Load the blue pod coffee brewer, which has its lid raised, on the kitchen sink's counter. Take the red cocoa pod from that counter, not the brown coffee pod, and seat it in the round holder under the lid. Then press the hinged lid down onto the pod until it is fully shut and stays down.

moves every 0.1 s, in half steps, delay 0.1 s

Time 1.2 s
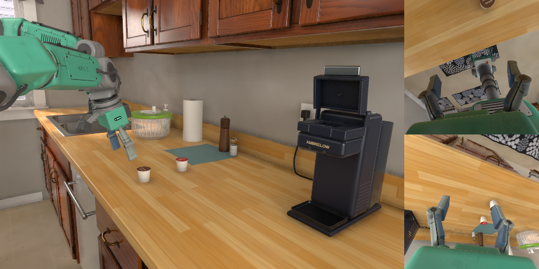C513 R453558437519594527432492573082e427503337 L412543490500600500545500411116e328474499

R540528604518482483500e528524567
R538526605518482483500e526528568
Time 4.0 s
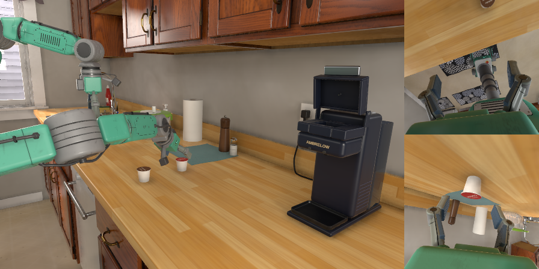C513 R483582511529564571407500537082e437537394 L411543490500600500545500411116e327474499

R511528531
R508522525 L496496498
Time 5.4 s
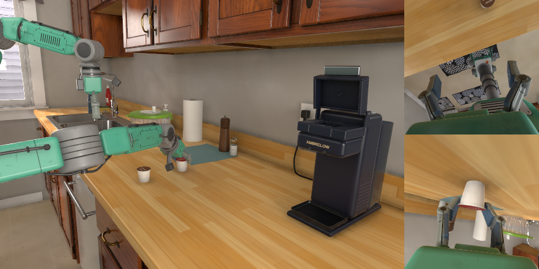C513 R486590519529564571407500538046e433546404 L411543491500600500545500411116e327474499

R497470495e499500498
R497444490500500500497
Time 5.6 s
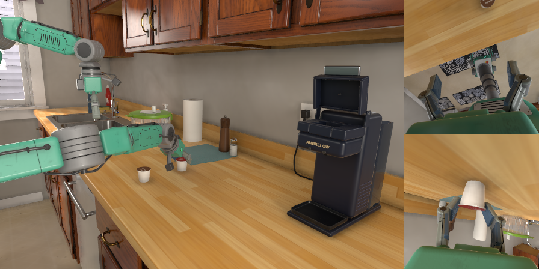C513 R486589518529565571407500537046e433546404 L411543491500600500545500411116e327474499

R498420473500504500497
R499408454500508500497
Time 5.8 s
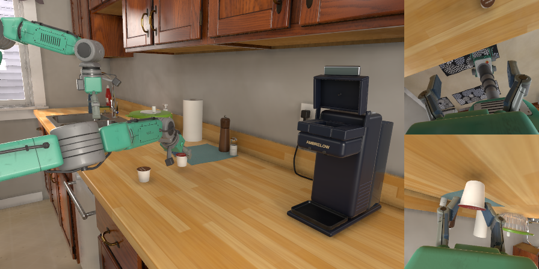C513 R486583517529565571407500538046e434544403 L412543491500600500545500411116e327474499

R504416428500512500497
R508432410500516500500e519438417
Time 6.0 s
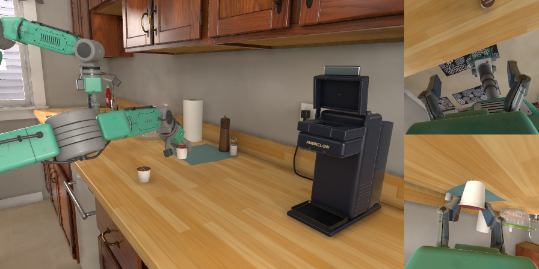C513 R486573512531564570409500541046e435536398 L411543491500600500545500411116e327474499

R511442401500520500500e514442413
R512446398500520500500e506444415
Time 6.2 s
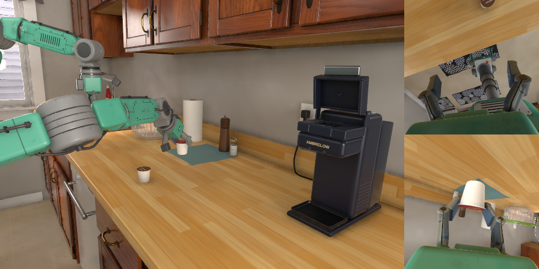C513 R488567502536564568412500547046e437529388 L411543491500600500545500411116e327474499

R512446398500520500500e501448418
R510446399500520500500e496454421
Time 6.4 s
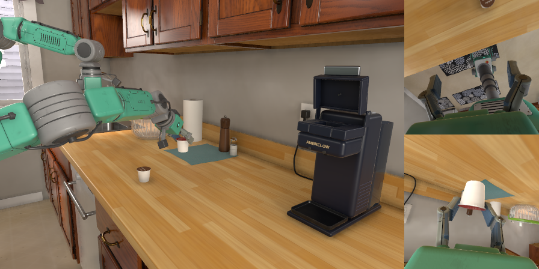C513 R489561491541564565415500553046e437522379 L412543490500600500545500411116e327474499

R511446401498520501500e492460423
R511446401498520501500e490466427
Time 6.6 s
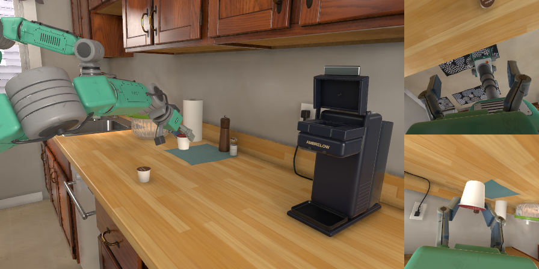C513 R490556481546564562420500559046e437516370 L412543490500600500545500411116e327474499

R511446401498520501500e485470427
R511446401500520500500e484474428
